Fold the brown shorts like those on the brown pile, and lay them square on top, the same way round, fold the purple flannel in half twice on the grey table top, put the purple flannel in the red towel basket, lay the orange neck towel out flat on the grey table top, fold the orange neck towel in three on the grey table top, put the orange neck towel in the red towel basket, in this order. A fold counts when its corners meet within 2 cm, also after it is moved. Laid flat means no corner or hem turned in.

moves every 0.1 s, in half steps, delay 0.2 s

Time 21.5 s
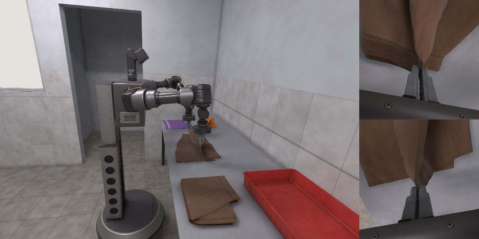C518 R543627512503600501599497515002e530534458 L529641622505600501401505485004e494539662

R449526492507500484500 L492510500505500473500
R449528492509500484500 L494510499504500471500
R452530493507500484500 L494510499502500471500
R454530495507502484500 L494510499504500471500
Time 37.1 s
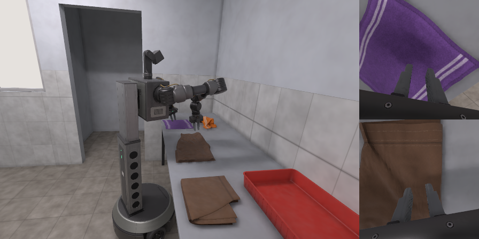C518 R545633595511599508594487531024e572532552 L494641680525595517420530448025e449547716

L498498500
hold
hold
R500500500 L500500500
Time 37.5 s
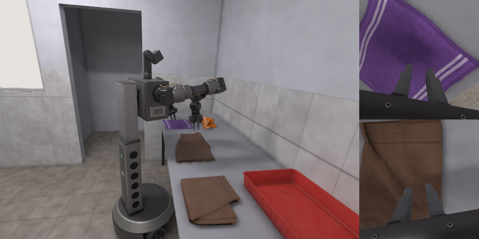C518 R544633595511599508594487531024e572532552 L493641680525595517420530448025e449547716

hold
hold
hold
R498500498500502500500 L508498498500504500500
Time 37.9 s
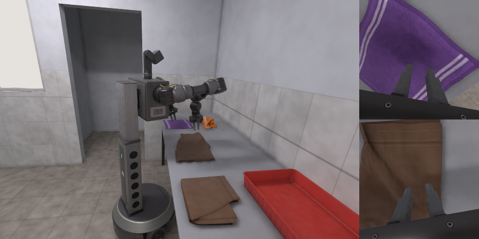C518 R545633595511599508594487531024e572532552 L493641680525595517420530448025e449547716

R494500499500506500500 L516498499498508502500
R485500499500512500500 L530496498498516502500
R479500498500520502500 L544494497499524504500
R475500499500524502500 L556494495497530505500
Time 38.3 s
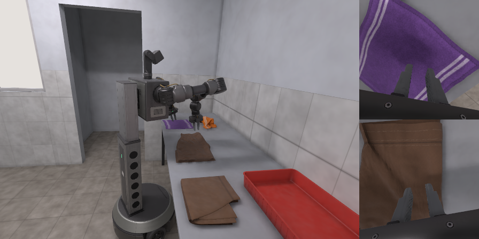C518 R544633595511599508595487529024e572532553 L495641680525595516419530450025e449547716

R473500499500528502500 L564492491497534505500
R472502502500528502500 L565494487495536505500
R472502502500530502500 L564494485497538507500
R472502504498530500500 L562494483497538507500
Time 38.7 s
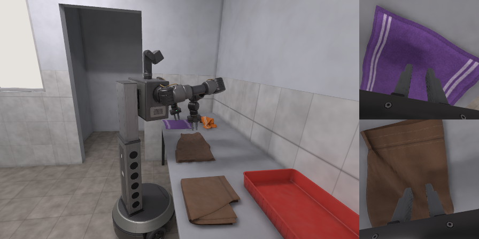C518 R540633595511599506598488515024e570532557 L505640679525596509410526465025e452546715

R472504504498530500500 L562494481497538507500
R475504505500528502500 L557496480495536505500e542490475
R475504507500530502500 L557498478495536505500
R475504509500530502500 L553496477497538505500
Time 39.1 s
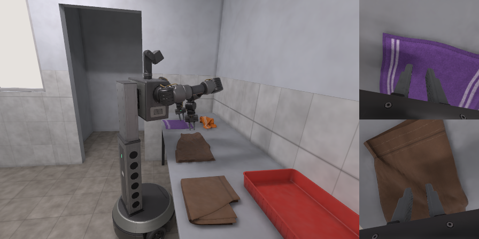C518 R534634596512599503599488495024e567533563 L517639676521598501403521489025e459545711

R476504511500530502500 L552498473497538505500
R478504511500528502500 L547498472497538507500
R478504513500528502500 L545498470495536507500
R480504512500530502500 L541498469497536507500
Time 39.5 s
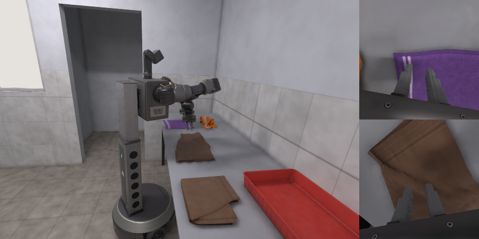C518 R530635597511599501596490475024e565534568 L527638672517598494402518513025e468544705

R480504514500530502500e482500524 L539498470497536505500
R482506514498530500500 L536500468497538505500
R483506516498530500500 L532500467495538507500
R485504515500528502500 L530498465497536507500
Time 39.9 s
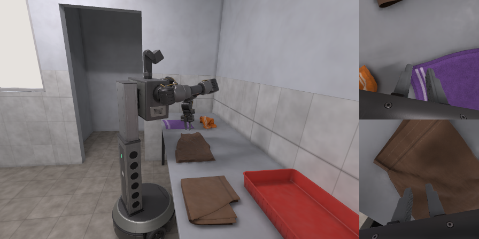C518 R526635600510600500590491456024e562535572 L536638666510599488408514536025e477544697

R485506515500528502500 L527498464497536505500
R487506517500530500500 L525500462496536503500
R489506518498534498505 L521500461496536501504
R490506520497534496500 L520502459498536498500
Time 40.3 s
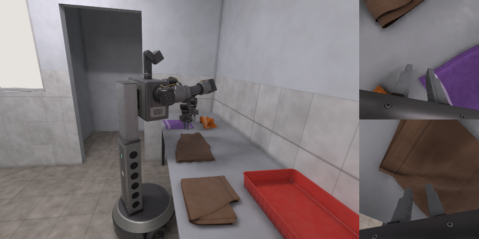C518 R523637603509600497579491440024e560537576 L542638660503599484419512558025e486543688

R488508523497536495500e467496537 L520504455497536496500
R489508527496536493500e462486542 L521506451497538496500
R489508529496536493505e463490540 L520506449497536495505
R490510531495536495500e466506535 L519508445497536495500
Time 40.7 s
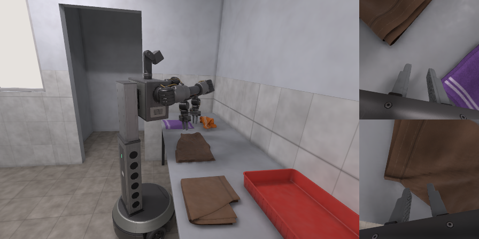C518 R520638607510599493563489423029e556538581 L546639652499598481436513576029e492543680

R488514533495538495500 L519510441495536495500
R491514536495538495500 L516512440495536497500
R491512536496536493500 L516512440497536495500
R491510535497532495500 L513510442497534495500
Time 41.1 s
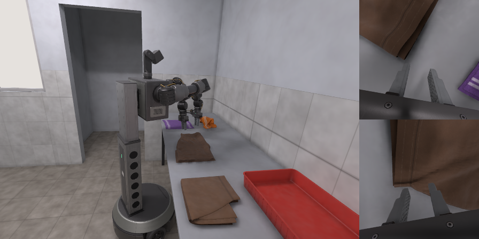C518 R518640613511599487542484411034e549538589 L550640641497598480457517589034e497544671

R492510530497528495505 L510510447497528496506
R495508524497522496500 L507506462497520496500
R499506515499514496500 L503506475500514498500
R499502506500506498500
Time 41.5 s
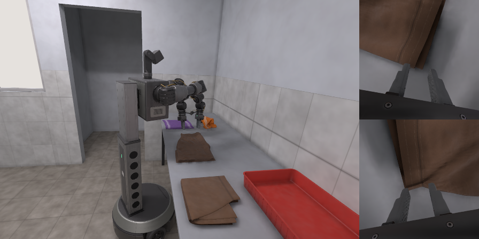C518 R517642619512598482520480404034e543542594 L553642630495597478478520596034e502545661

R500500502500502500500
hold
R500500500
hold
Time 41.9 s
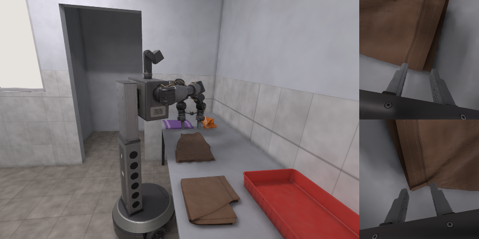C518 R516643621512597480513479403039e541543596 L553643627494597478485520597040e503546659

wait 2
R498514500502500500500 L500514500502500500500
R498530500504500501500 L502530500
R498548498506500501500 L502548500506500501500
R500554498508500500500 L502554502508500500506
